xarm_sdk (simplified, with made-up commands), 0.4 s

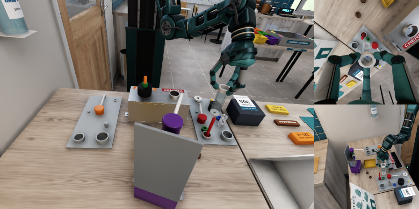R 467 238 229, 1 1 -100, -99 -10 -1, 37, tips 0 -25 152, 24 14 151, -24 14 152. Base. Camera 898 -80 505, -77 15 -62, 12 99 10
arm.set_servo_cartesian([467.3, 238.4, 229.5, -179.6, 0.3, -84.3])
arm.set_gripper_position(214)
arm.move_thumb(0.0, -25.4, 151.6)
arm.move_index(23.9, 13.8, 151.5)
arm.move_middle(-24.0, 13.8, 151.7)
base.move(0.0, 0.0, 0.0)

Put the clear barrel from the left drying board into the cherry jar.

arm.set_servo_cartesian([414.1, 156.8, 262.5, -180.1, -0.1, -86.1])
arm.set_gripper_position(127)
arm.move_thumb(0.0, -3.4, 141.5)
arm.move_index(-4.4, -1.8, 135.1)
arm.move_middle(4.3, -2.7, 135.2)
